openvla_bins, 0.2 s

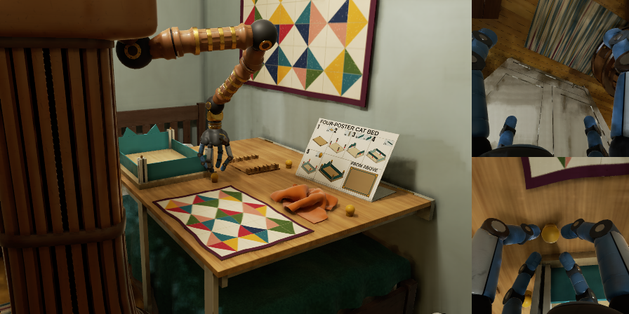R -95 44 1835, -1 96 29, -95 -10 30, 52, tips 0 -36 179, 36 0 178, 0 36 179, -35 0 179. L -1032 22 1978, -2 96 29, 98 -4 20, 195, tips 0 110 179, 110 0 179, 0 -110 179, -110 0 179. Base. Camera 645, 2 -96 -29

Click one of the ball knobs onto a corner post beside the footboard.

128 135 129 128 128 128 55 128 132 126 123 128 126 128 121 126 133 128 126 128 128 128 128 128 128 255 128 128 128 128 128 128 128 128 128 128 128 128 128 128 128
